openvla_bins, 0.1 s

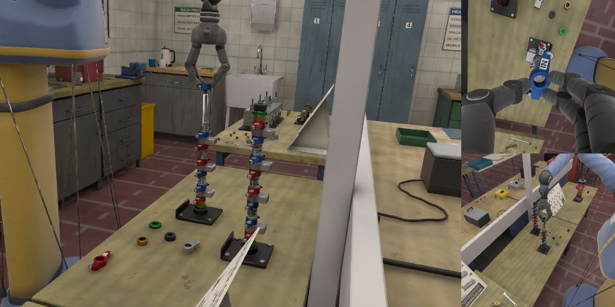R -75 -229 1300, -6 96 28, -99 -9 8, 20, tips 0 -22 176, 15 24 178, -15 17 177. Base. Camera 602, 6 -96 -28

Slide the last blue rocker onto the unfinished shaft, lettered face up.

128 133 129 128 129 128 8 128 128 128 128 128 128 128 128 128 128 128 128
